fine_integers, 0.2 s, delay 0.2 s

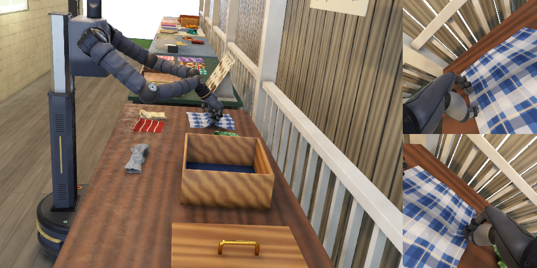R 668 -103 42, -1 0 -100, 100 -2 -1, 0, tips 15 41 125, 24 46 124, 7 51 126, -10 43 56, -22 41 51. L 672 133 24, -2 0 -100, -100 2 2, 38, tips 15 -20 124, 24 -73 125, 7 -73 125, -10 -40 66, -21 -39 60. Base. Camera 325 -2143 686, 13 93 -33, 99 -11 8
66752,-10264,4163,-22364,-21983,118,0,1491,4113,12508,2369,4575,12419,665,5074,12588,-1006,4317,5573,-2184,4137,5078,67208,13266,2416,21918,-22296,-154,3784,1476,-2036,12434,2366,-7290,12543,673,-7349,12511,-1008,-3993,6599,-2130,-3931,5959,0,0,0

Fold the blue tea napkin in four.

66752,-10269,4147,-22365,-21984,119,0,1727,6137,11694,2095,3916,12139,540,4103,12108,-1021,4345,5557,-2144,4137,5074,67190,13280,1923,21924,-22291,-163,3787,1483,-2092,12391,2406,-7254,12512,670,-7357,12507,-1014,-3992,6601,-2074,-3937,5893,-13,0,5
